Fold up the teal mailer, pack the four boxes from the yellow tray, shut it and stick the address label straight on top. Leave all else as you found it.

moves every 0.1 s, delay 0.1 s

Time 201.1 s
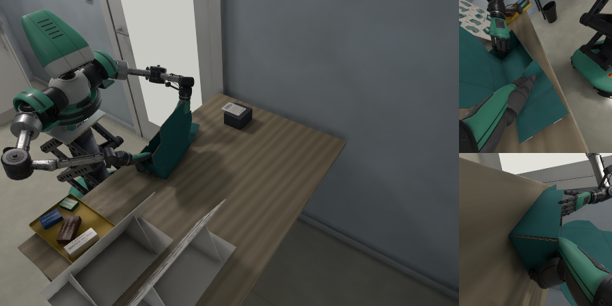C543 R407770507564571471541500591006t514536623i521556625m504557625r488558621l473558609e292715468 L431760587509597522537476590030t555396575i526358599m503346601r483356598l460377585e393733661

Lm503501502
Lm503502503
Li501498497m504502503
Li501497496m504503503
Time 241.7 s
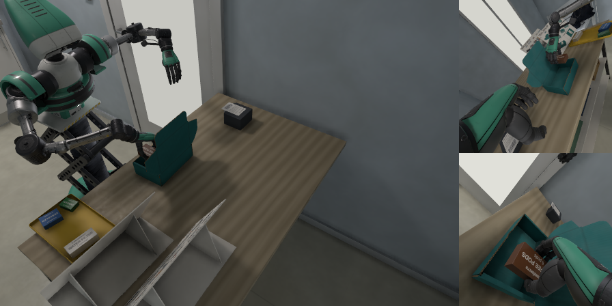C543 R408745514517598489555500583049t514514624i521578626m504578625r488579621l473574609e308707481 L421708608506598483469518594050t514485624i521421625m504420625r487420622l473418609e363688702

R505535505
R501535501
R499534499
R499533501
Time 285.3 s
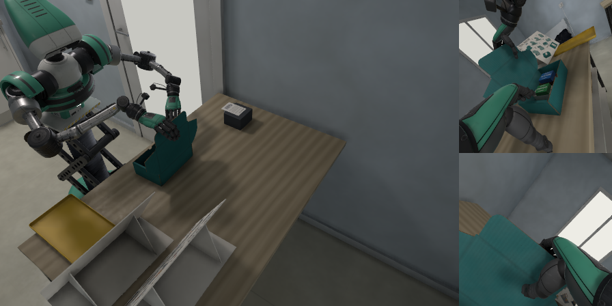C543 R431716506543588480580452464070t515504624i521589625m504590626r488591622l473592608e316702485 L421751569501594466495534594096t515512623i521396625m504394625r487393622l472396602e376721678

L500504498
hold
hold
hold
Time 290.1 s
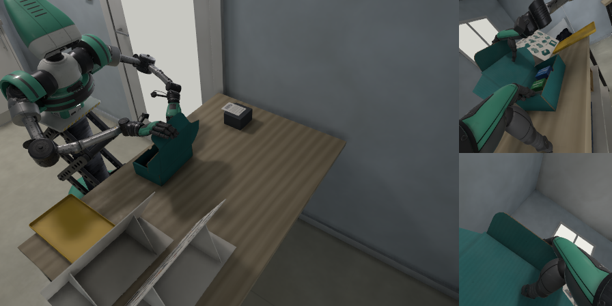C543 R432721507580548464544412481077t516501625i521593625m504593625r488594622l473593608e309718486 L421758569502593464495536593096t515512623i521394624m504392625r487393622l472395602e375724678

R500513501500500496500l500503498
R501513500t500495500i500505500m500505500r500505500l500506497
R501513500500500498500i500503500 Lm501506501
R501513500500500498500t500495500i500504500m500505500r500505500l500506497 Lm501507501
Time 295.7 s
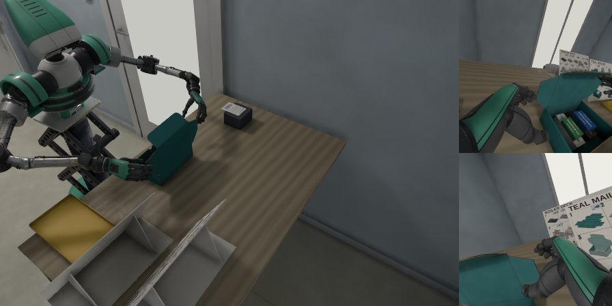C543 R408730480577538550561478424072t515504624i521591625m504591625r488592622l473593608e272710473 L447734564460556427417511554074t515495625i521407626m504406625r488407622l472405607e382721667

R503501492519504495500t500499500i500498500m500498500r500498500l500499500 L509491487488487510500t500500499i500499500r500501500
R504502494519504495500l500499500 L509491488488487509500t500492500i500504500m500504500
R506502497518505494500t500501500 L510492488488487509500t500501500i500503500m500502500r500502500l500501500
R511504508514504495500 L510491487488487508500
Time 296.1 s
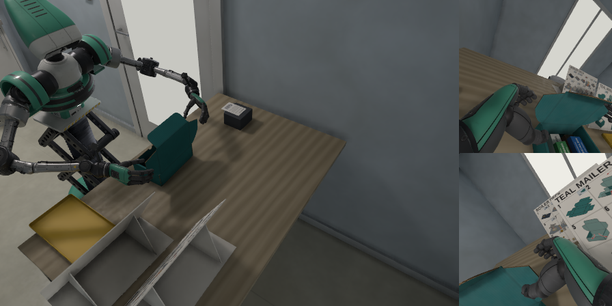C543 R410730478582518553555495417071t515504624i521589625m504590625r488590622l474589609e273720477 L451730558468537413407506537066t515491625i521410626m504410625r488408622l473407608e381724666

R516507518510504497500l499503499e515528516 L510492487487486507500t500505500i500501500l500501500e499503497
R519507526505502498500e518524516 L510493486487486506500i500501500r500501500e500502497
R518508529e518521516 L508494484487486506500m500501500
R512505520 L501497479490490505500t500496500i500501500
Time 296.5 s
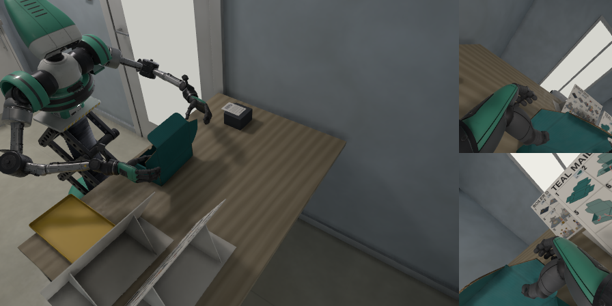C543 R417733486585511552553500415070t515504624i521589625m504590625r488590622l473589609e279730483 L456727552483518403402501517071t515496625i521411626m504410626r488410622l473408608e382724664

L494500475493493503500t500500499e504500490
L488504473496496501500t500501500l500502501e499512484
R499500500 L484506471t500502500e492523478
L486506476e490524478
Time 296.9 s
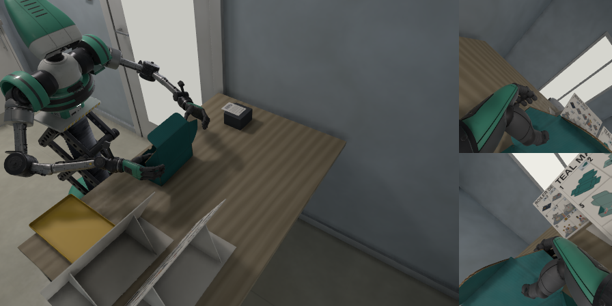C543 R418733488585511552552500415070t515504624i521589625m504590625r488590622l473589609e281731484 L451728539489511401401500511070t515496624i521411626m504411626r488410622l473410609e381728658

L493504487i500499500l500499500e493514487
Le497505496
hold
hold
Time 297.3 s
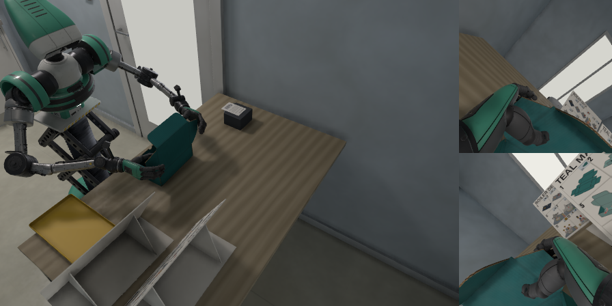C543 R418733489585511552552500415070t515504624i521589625m504590625r488590622l473589609e281731484 L450728538489511401401500511070t515496624i521410626m504411626r488410622l473408608e379732655

R505500502501505501500 L499499494501496501500
R510500503501509502500 L500499488501492502500
R512500505501512503500 L501501487502489503500
R510499504501513502500 L502500489501487502500
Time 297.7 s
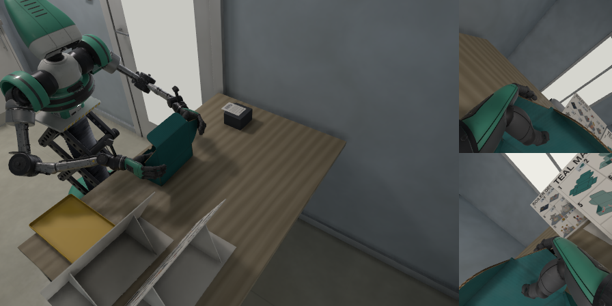C543 R422734489590513541541503409070t515504624i521589625m504590625r488590622l473589609e284736488 L450728534499513401400497500070t515496624i521410626m504411626r488410622l473408608e373740646

R505500504501516501500 L500500493501484501500e469527460
R501501503500518501500e511523528 L499500497501481500500e467523462
R499500504500519501500 L497500498501480500500e467519464
R499500505499519500500 L496500499500481500500e468514465
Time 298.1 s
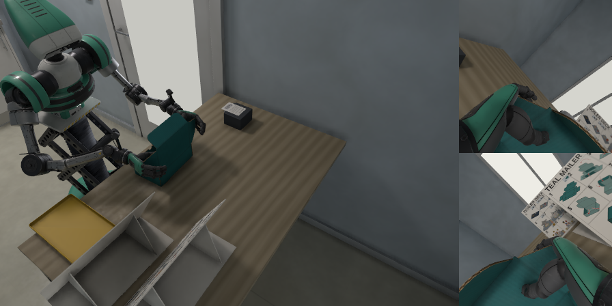C543 R422734489597514522521503402071t515504624i521589625m504590625r488590622l473589609e289744498 L451728533521515403402497479070t515496624i521410626m504411626r488410622l473408608e361749632

R499501505499517500500 L495500499500482500500e471510469
R498499506499515500500i500501500m500501500r499501500 L493499499500484500500m500499500l499500500e476506474
R497499509500510500500l499503499 L491499498499488500500e482505484
R496499512500506499500t500499500i500502500r500501500 L488499497499493500500t500501500i500499500m500498500r500499500e488504492
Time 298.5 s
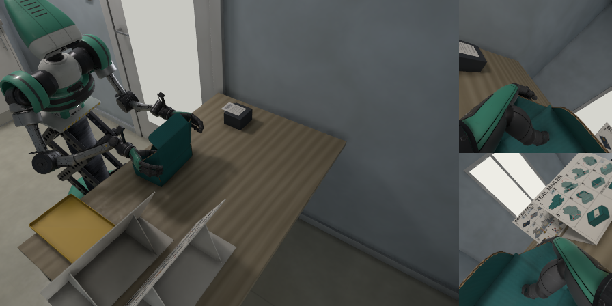C543 R421734490599515502502502400071t515504624i521590625m504590625r487591622l473590609e293749507 L450728534540515410409498459071t515496624i521410626m504410626r488410622l472408608e352752624

R497500513m500501500l499504499 L487499496l500499500e492503498
R497500514t500498500i500502500m500502500r500502500l499504498 L486499496t500502500i500498500m500498500r500498500l500497499e494503501
R498500515i500502500 L486499495l500497499e496503503
R498500515t500498500i500503500m500502500r500502500l500502499 L486499495t500503500i500498500m500498500r500498500l500497499e497502503
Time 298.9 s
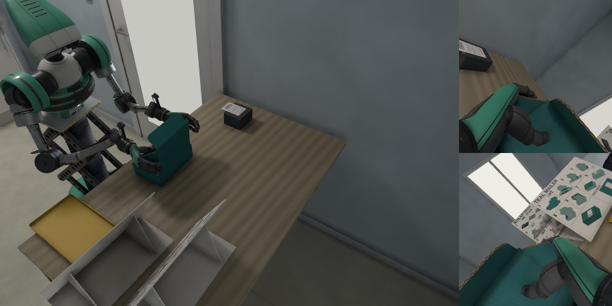C543 R420733495599514500500502400075t515502624i521592625m504592625r487592622l472595607e292750509 L445728533543515411410498457074t515498624i521409626m504408626r488408622l472406607e350754625

R500500515l501500500 L487499493t500502500r500498500e498501502
R502500515t500498500i500502500m500502500r500502500 L487500491t500502500i500498500m500498500r500498500l500498499e499500501
R503500515l501500500 L488500490r500498500e500500500
R504499514t500498500i500502500m500502500r500502500 L489499490t500502500i500498500m500498500r500498500l500498499e501499499
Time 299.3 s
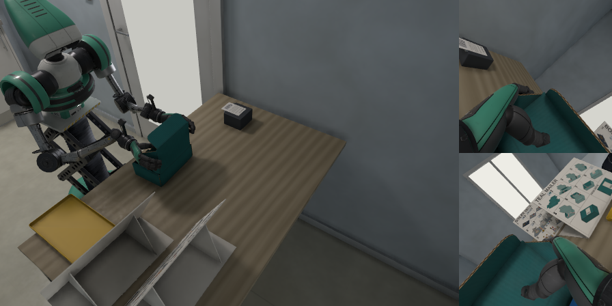C543 R420733500599514500499502400079t515500624i521595625m504594625r487594622l473596606e293751512 L440728531543515411410498457079t515500624i521407626m504406626r488406622l472404607e350754625

R505500513l500499500 L491499490e502499498
R504500511t500501500i500499500m500499500r500498500l500495502 L493499492t501500500m500499500r500502500l499500500e504498500
R499500501t501507501i500494501m500498500r500499500 L499500501t500494501i500505501m500502500r500501500l500501500e510498509
R494499490t501514501i500488502m500496500 L507500510t500485501i500511502m500504500e517496519
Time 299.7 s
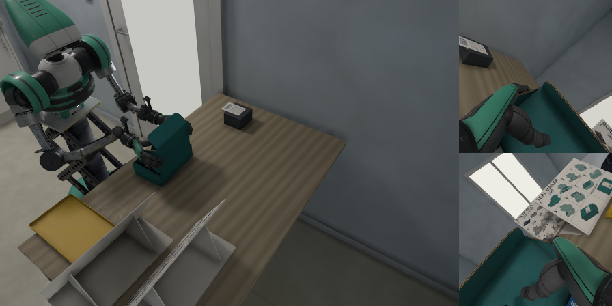C543 R420733502599514499499502400080t515501625i521599625m504594625r487596621l473595607e294752513 L438728529543515411410498456081t515500625i521402625m504405626r488404621l472404607e352753627

R492500481t501524500i500484502m500494500r500496500l500496502 L513500516t501475500i500516502m500507500r500504500l500502501e522494525
R491499477500499500500t501524498i500486501m500492500 L517499519500501500500t501475498i500514500m500507499r500504500l500503501e522491527
R492500476500498500500t501519496i500488499m500492499r500496500l500498501 L518500518500502500500t501479496i500513499m500509499r500504500e518492523
R493499477500498500500t499482500i500506499m500502500l499500500 L518500516500503500500t499518500i500493499m500498500l500501500e513493518
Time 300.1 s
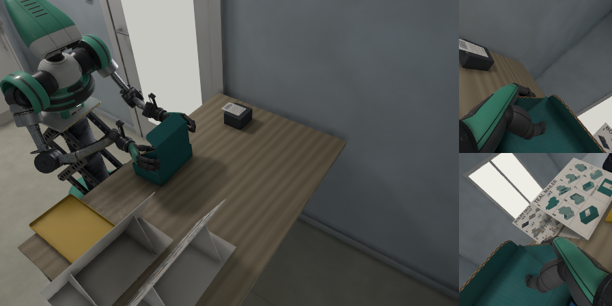C543 R417733493599514502502502400037t516529623i521579626m504584625r488591621l473591609e290750508 L445728537541514410409498458036t516470623i521422626m504416625r488409621l473409608e360750636

R496500485 L512500511t499524501e507496511
R499499494500499500500l500501500 Le503498504
Lm500499500
hold
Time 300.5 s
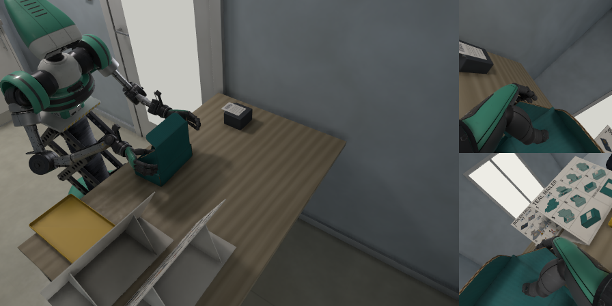C543 R416733490599514503503502400070t515505625i521589626m504590625r488591622l472591609e288750506 L447728538540514409409498459069t515495625i521411626m504410625r488410622l473409608e362749639

R497499498 L499499503
R483497492500502500500 L498499517500498500500
R468494486500504499500 L496500534499495499500i500499500
R459492482499505499500e466498489 L494499544499494498500i500500499l500502501e486507530
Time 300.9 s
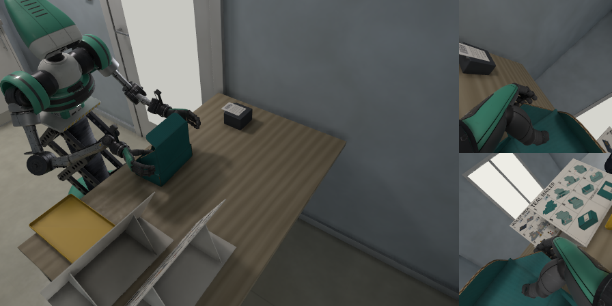C543 R410732487599514500500502400070t515504625i521589626m504590625r488591622l473592608e282750504 L447728545543514411410498457070t515495625i521410626m504410625r488410622l473409608e359751644

R459491481499505499500r500499500e465496488 L495498545499494498500e487504532
R466493477499505499500t500503500i500499500m500499500e469493488 L503498541499495499500l500501501
R475495473499504499500t500500499i500500499 L512500534499496499500l500499500
R492498470t500504500i500498500m500498500 L522501520i500500501
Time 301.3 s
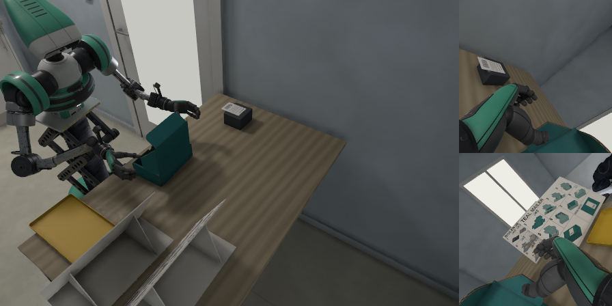C543 R396729478599512494494501400068t515506625i521589625m504589625r488590622l473592608e269747500 L448727562549512414413499450070t515496625i521411625m504410625r488410622l473410609e356752655

R508501472t500499500i500501500m500501500 L527503504
R522503482m500501500 L525503488l500499500
R528503494i500501500e527501502 L518504478
R520502501e520501502 L509502482
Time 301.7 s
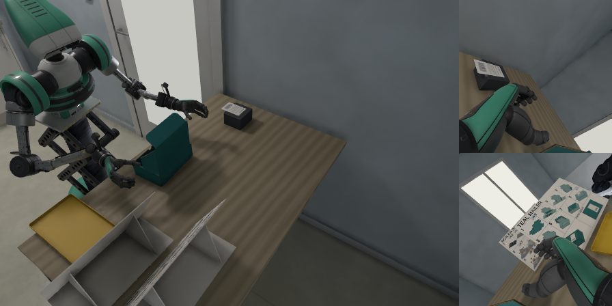C543 R402730470599512493493501400069t515505625i521589625m504589625r488590622l473592608e275747499 L458729559550511414413499450070t515496625i521411626m504410625r488410622l473409609e360750650

Rt500499500
R500500501
R499498501
L500500500
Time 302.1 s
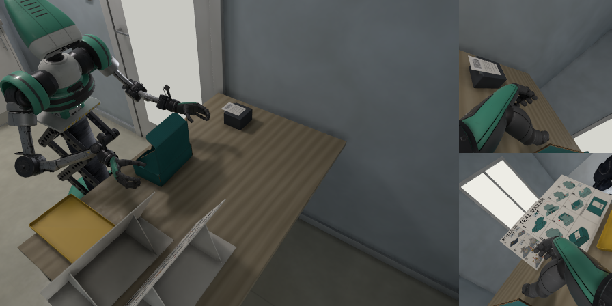C543 R404730471599512493493501400070t515505625i521589625m504589625r488590622l473592608e277747499 L458729557550511414413499450070t515496625i521411626m504410625r488410622l473410609e361750648

hold
R500500503 L498500498
R500500508 L493499496
R500500513 L488499494e497502500
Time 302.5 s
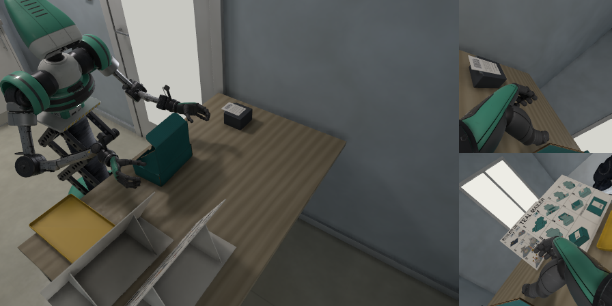C543 R404731473599512493493501400070t515505625i521589625m504589625r488590622l473592608e278747499 L457729556550511414413499450070t515495625i521411626m504410625r488410622l473410609e360750647

R499499515 L486499494
R498499515 L487499495501501500500
R499499515499498500500 L487499494502503500500
R502497513497494501500t501501500i500499500m500499500r500499500l500499500 L489497493503507498500t500499500i500499500r500501500l499500500
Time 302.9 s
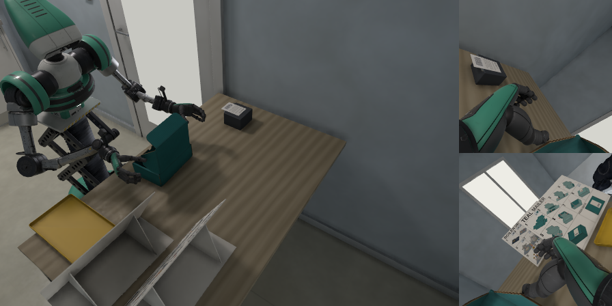C543 R404730479599513495495500400070t515505625i521589625m504589625r488590622l473591608e277749501 L451729554547513413412500452069t515495625i521411626m504410625r488410622l473410609e359751648

R505494512494488503500t501507500i500496500m500498500e494488483 L491494490505512496500t500494500i500502500m500502500
R507492510493484504500t501515499i500491500m500495500r500498500l500499501e493481475 L495492489507516495500t501487500i500506500m500504500r500502500
R508493509492483505500t501523498i500487500m500492500e493478473 L497493488508517495500t502478498i500512500m500507500l500499500
R509494508492483505500t500494500i500501500m500499500r500498500l500498501 L498495489509518495500t500505500i500501500m500501500r500502500l500499500
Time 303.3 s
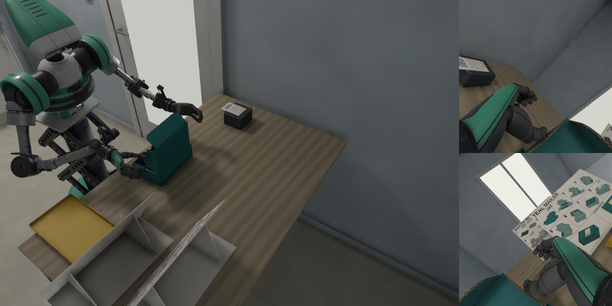C543 R407728483598518512514491401047t515520624i521581625m504584625r488588622l473590609e275742493 L449727549532518407405509470050t516481624i521417626m504414625r488412621l473411609e366745655

R510495507491482505500t500485500l499500500 L498495489509518495500t499514500m500499500
R510495507491482505500t500481500i500506500m500502500r500498500l500499500 L499495489508518495500t499518500i500496500m500499500r500502500l499499500
R510495507491482505500t501487499r500499500 L498496487508518495500t500514499
R509495506492483505500i500499500m500499500r500499500l500501499 L499496488508518495500m500501500r500502500l500502500
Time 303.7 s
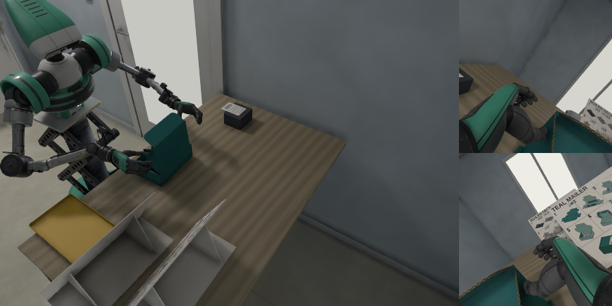C543 R411727487589529536542480411063t514508624i521585626m504585625r488586622l474585610e275732484 L447725544506529404402520499063t514492624i521415626m504414625r488414622l472410609e377732662

R508495504492483505500t502493500r500499500l499503499 L500496491508517495500i500501500m500501500
R506496503492484505500t501501501r500498500l499502499 L501496494508516496500t502500501i500499500r500502500l500503500
R505496502493485504500t502513501i500495500m500498500 L501497495507514496500t502487501i500503500m500502500l500501500
R505497502494487504500t502525498i500490499m500495499r500498500l499501499 L500497496506513496500t502475498i500509499m500505499r500502500l500502500
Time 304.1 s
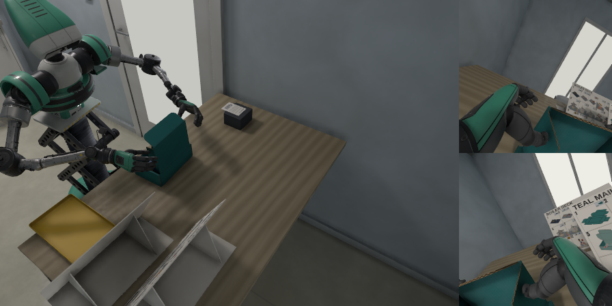C543 R413726489578537549560475424059t514509625i521583626m504584625r488585622l474583611e277717475 L446724541490537408405525521062t514493625i521415626m504415625r488416622l472414609e388712664

R504497502494488503500t502528496i500487499m500492499l499502498 L500498495506512497500t502472496i500513499m500507499l500501500
R504498502494489503500t500493500i500503500m500500501l499503499 L502498497506510497500t500504500i500500499m500501500r500502500l500502500
R504498503495490503500t500481502m500503501l499501499 L501498497506510497500t500517502i500494500m500498501r499500500l500500499
R504498504495490503500t500478502i500506501m500502501r500498500l499499499 L500499497506510497500t501521502i500494500m500498501r500501500l500501500
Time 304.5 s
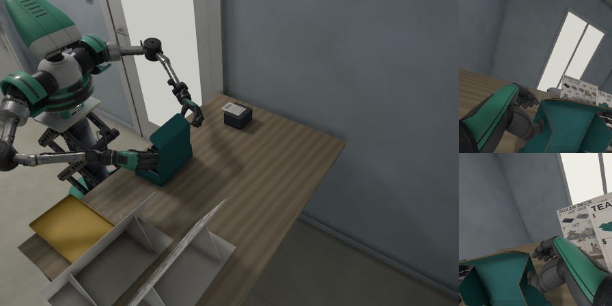C543 R415725490567545559573473438052t514514624i521581625m504582626r488583622l473585610e280703471 L446723539476545414412528539052t514486624i521419625m504418625r487417622l473416609e393689660

R504498503495490503500t501485500i500502500m500501500r500499500l500500499 L500499496506510497500t501514500m500499500
R504498501495490503500l500500499 L499500496505510497500t502508500
R503498502495490504500t502499500i500499500m500499500r500499500e519459504 L499499496505510497500t501500500i500501500m500501500r500501500l500501500
R503499503493488504500t502509500i500497500m500498499l500499500 L499498495506513496500t501492500i500503500m500502500e501485476
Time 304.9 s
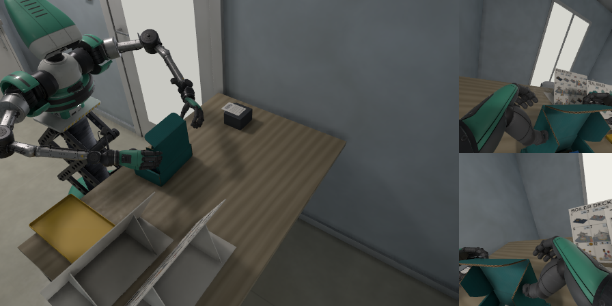C543 R416725491556552565583472451061t514505624i521581626m504582626r488582622l473584609e288684471 L446723538466553422420528553060t515494624i521419625m504419625r488418622l473417609e394678651

R504499504492485505500t502521499i500492499m500495499r500498500l500498500 L498497494508515495500t501480499i500508500m500504500r500502500l500501500e501489474
R505498504491483505500t502529496i500487498m500493498 L498498493509517495500t502472496i500512499m500506499e501496472
R505497505491483505500t502529494i500486498m500491499r500498500e526481513 L498499493508517495500t503471494i500514498m500509498r500502500l500502500e501503473
R504499506491483505500t500492501i500506501m500502501e523494511 L497500493508517495500t501508501i500495500m500499500e502510473
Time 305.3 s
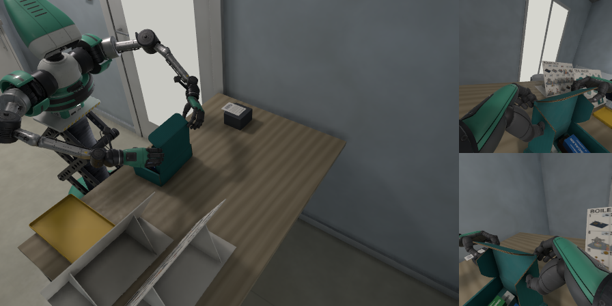C543 R416724492538562569592473473027t515530622i521570624m504574624r488580622l473582609e298673475 L444723537455563436435527571027t515470622i521430624m504425624r488420622l473418609e394676640

R504499507491483505500t500484503i500508502m500502502r500497500l500497500e521500510 L496498493507517495500i500492501m500498501r500503500l500503500e500512473
R501500507492486502500t500480503i500509501m500503501e513505505 L494499496505514494500t500520503e500512483
R497501507493490497500t501494501i500498500m500498500l500497500e502508499 L493501500501510492500t501506501i500501500m500502500e501509497
R493502507493492494500t501507499i500496499m500499499r500494500l500493500e494507496 L491502503498507491500t501494500i500502500m500501500r500506500l500506500
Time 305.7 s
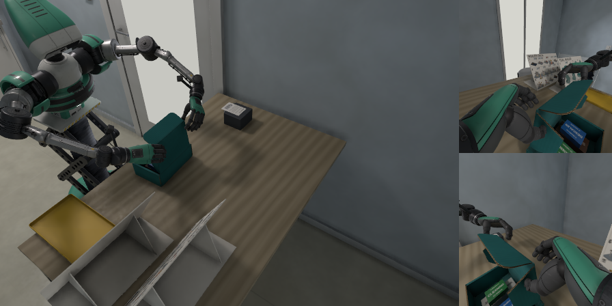C543 R416725494523571567596474495049t514513625i521578626m504576625r488578622l473579609e304674477 L442723536450571451453526585049t514487625i521423625m504424625r488422622l473420609e394680633

R491502507493493493500t501513498i500494499m500498499r500493500e492506495 L490501505496506491500t501487499i500504500m500501500
R488504509493496492500t501512499m500499500 L487504507495504490500
R485507510492499489500 L483506508494502488500t501492499i500503500m500501500r500502500l500502500
R482509512491500488500i500499500m500499500r500499500l500499500 L480509510494500486500t502495500i500503500m500502500r500503500l500502500
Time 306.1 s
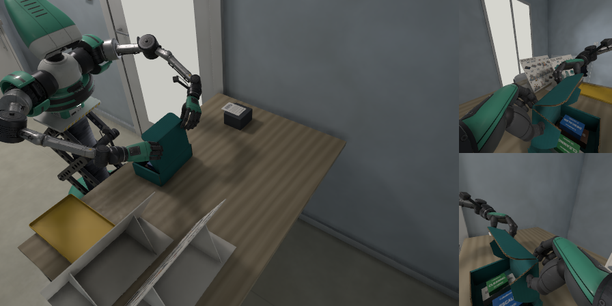C543 R411727498529575559592461505033t514525623i521572625m504575625r488571622l473573609e297676474 L437725539460575448464539585035t514475624i521427625m504425625r488428622l473426609e395680642

R482511512490500488500t501495501i500501501m500499500r500503500l500503500 L481510510494500486500t501504501i500500501r500498500l500498500
R483513512490501488500t501494501 L482512510494500486500t501506501i500499500
R484515511491501487500t501494501l500502500 L483515509494500486500i500501500m500501500
R485516511491501487500m500499500 L483516508494499486500t501503500
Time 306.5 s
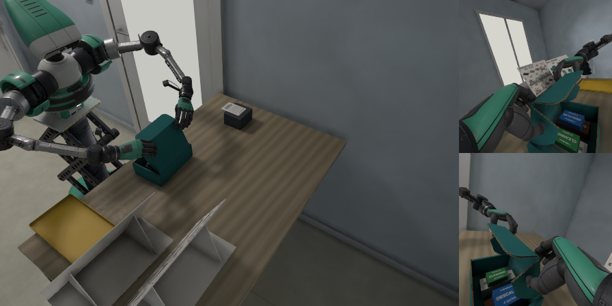C543 R404732502542577548584447511040t514519624i521574626m504574625r488574622l473576609e286682471 L430730543476577441473553580040t514481624i521426626m504427625r488426622l473424609e394683656

R485516510490500487500 L484516508493499485500
R486516510490500485500t502500500 L485517508492500484500t502500500
R486518508490501484500t502501500 L486518508491500484500
R487519507490501483500 L487519507490500484500
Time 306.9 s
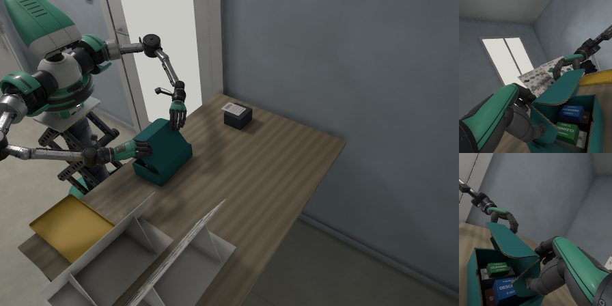C543 R399739506558573536572433520040t515518625i521573626m504573625r488574622l473576609e276696470 L425737546493573432486567573040t515482624i521427626m504427625r488426622l473424609e391694667

R489518506490500484500t502502500 L488518507490500484500t502498500
R493512503494500489500 L493513505493500489500
Rt501503500 Li500502499
Lt501497500
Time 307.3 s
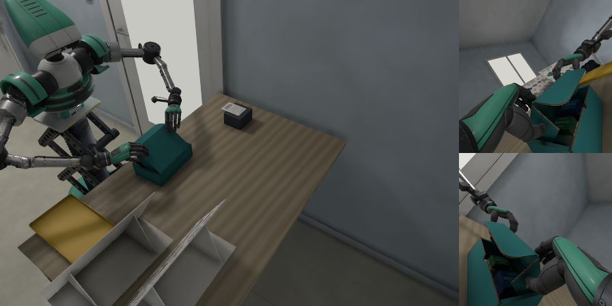C543 R397742507567568531563426525039t515519625i521573626m504573625r488574622l473576609e271706472 L423740548502567426496574567039t515481624i521426625m504427625r488426622l473424609e387705671

Rt501503500
Rt501503500 Lt501497500r500504500l500504500
Lt500493499i500504500m500501500r500506500l500506500
R501500501500500499500t501503500
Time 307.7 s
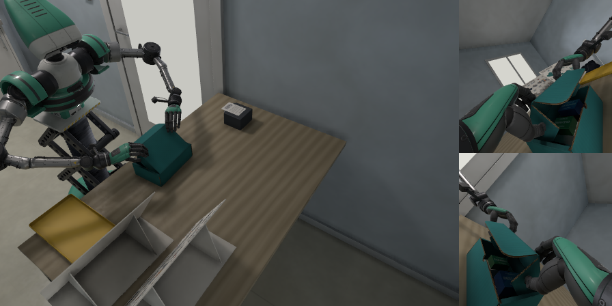C543 R397742507567567531563426525038t516520625i521573626m504573625r488574622l473576609e271706472 L423741548502567426495574567037t515479624i521426625m504427625r488431622l473429609e387705671

Li500505500m500502500
Lr500502500l500502500
R500500500t500503499i500499499
R500500499t500500499i500502499m500503500r500502500l500503500 L500500499501500499500t501496500i500504500
